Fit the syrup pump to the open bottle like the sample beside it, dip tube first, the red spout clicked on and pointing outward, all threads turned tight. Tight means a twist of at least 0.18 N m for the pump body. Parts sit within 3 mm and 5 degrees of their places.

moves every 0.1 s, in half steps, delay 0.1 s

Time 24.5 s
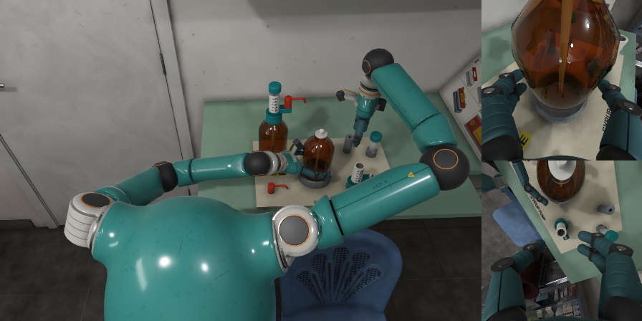C547 R582700454500600501532499595050t500466645i512533647m488533646e600654382 L553734467577547544550498414114t500566646i512436647m488436647e436727446

R524578489498480498500 L509506507
R509570495498482500500
R502552500500486500500
R500530502500490500500
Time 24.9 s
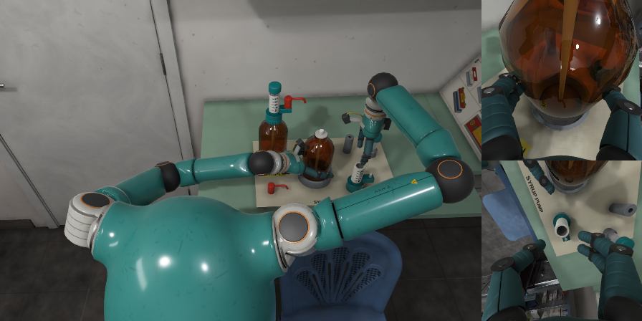C547 R586713452501600499520500598050t500466645i512533647m488533646e602657379 L554734468577547544550498414114t500566646i512436647m488436647e437726446

R500512500
hold
hold
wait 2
R500518500 Lt500494500i500505500m500505500
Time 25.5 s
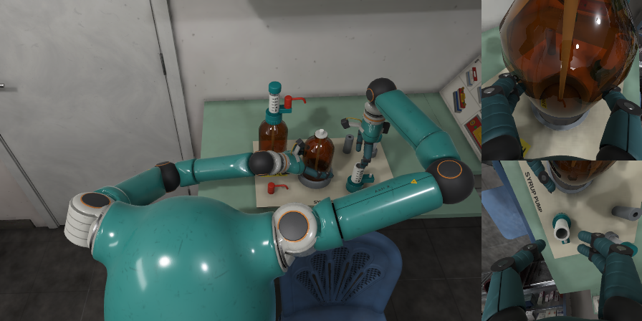C547 R586716452501600499517500599050t500466645i512533647m488533646e602658379 L554734468577546544550498414114t500566646i512436647m488436647e437726446

R498540500500498500500
R498550500 Li500505500m500505500
R500552500 Lt500498500i500505500m500505500
R500544500 Li500505500m500505500
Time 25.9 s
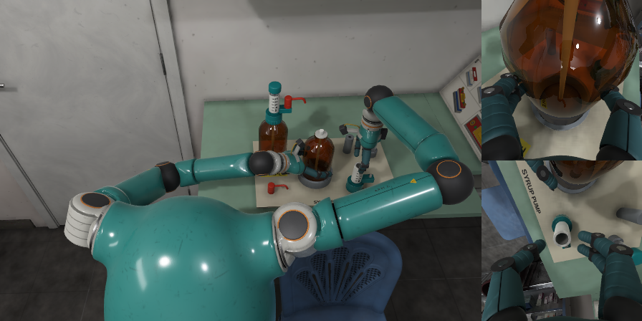C547 R585723452501600499516501599050t500466645i512533647m488533646e603659380 L554734468577547544550498414103t500561646i512440647m488440647e437726446

R500532500 Lt500498500i500505500m500505500
R500518500 Lt500497500i500505500m500505500
Lt500496500i500505500m500505500
Lt500496500i500505500m500505500
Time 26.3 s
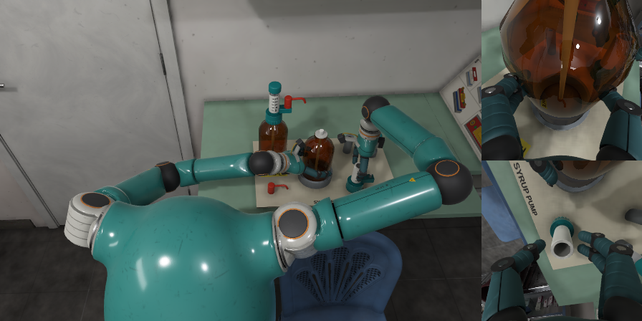C547 R585730452500600499516501599050t500466645i512533647m488533646e603660380 L554734468577547544550498414095t500558646i512446646m488446646e437726446

Lt500496500i500505500m500501500
Rt500504500i500496500m500496500 Lt500495500m500505500
Ri500495500m500495500 Lt500482500i500514500m500515500
Rt500504500i500495500 Lt500469498i500524499m500526499
Rt500504500i500495500m500495500 Lt500464496i500528498m500529498
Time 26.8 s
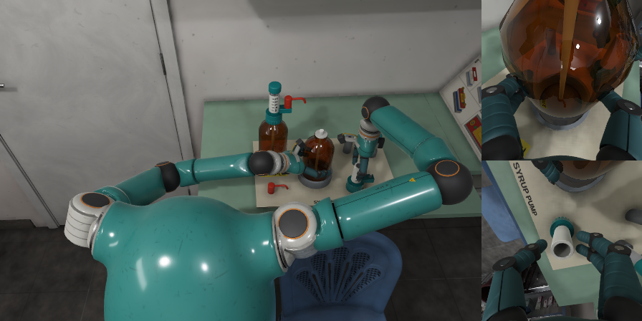C547 R585731452500600499516500599043t500469645i512529647m488529646e603660380 L554734468577547544550498414089t500555645i512450646m488448646e437726446

Rt500504500i500495500m500495500 Lt500463495i500530497m500531497
Rt500504500i500495500m500495500
Rt500504500i500495500m500495500
Rt500504500i500495500m500495500
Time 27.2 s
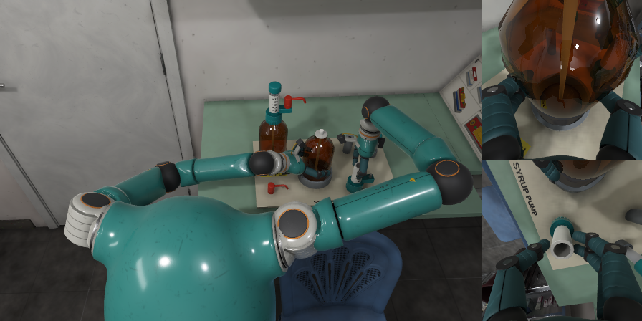C547 R585731452500600499516500599033t500474645i512524647m488524646e603660380 L554734468577547544551498414087t500554645i512450646m488449646e437726446

Rt500504500i500495500m500496500
Rt500504500i500495500m500495500
Rt500499500i500495500m500495500
Rt500501500i500499500m500499500
Rt500508498i500495498m500496498
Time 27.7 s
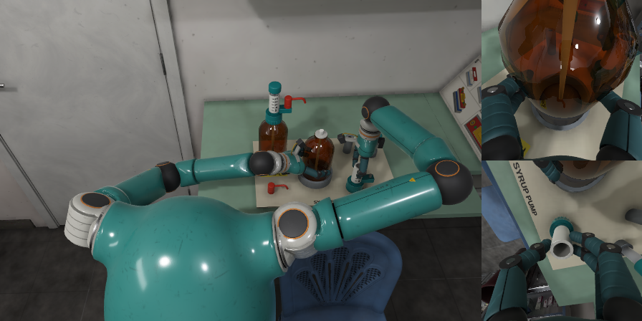C547 R585730452500600499516500599025t500477645i512519647m488519647e603660380 L554734468577547544551498414087t500554645i512450646m488449646e438726446

Rt500515495i500492497m500492497
R500498500t500518493i500488495m500488495
R500490500m500488496
R500480500i500486495m500487496
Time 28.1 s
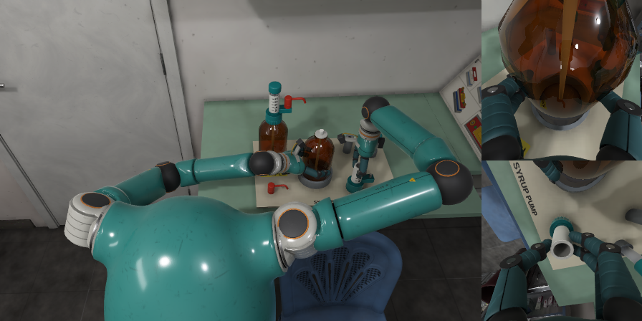C547 R585730452501600499516501599023t500479645i512518647m488518646e603660380 L554734468577547544551498414087t500554645i512450646m488449646e438726446

R500470502t500516494
R497462504500496500500
R494454503500478500500
R492448503500458500500
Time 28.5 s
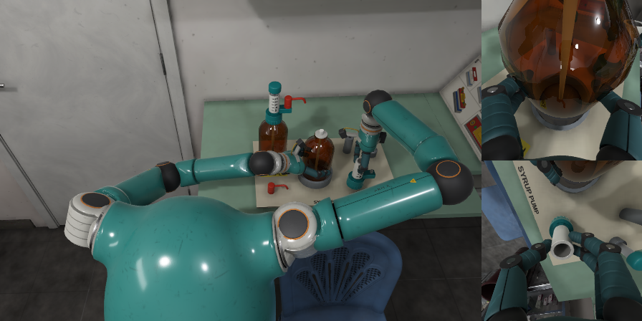C547 R585724452501600500515500599022t500479645i512518646m488518646e603659380 L554734468577547544551498414087t500554645i512450646m488449646e437726446

R489446505500438500500
R487444506500424500500
R487444504500418498500
R489444505500418498500
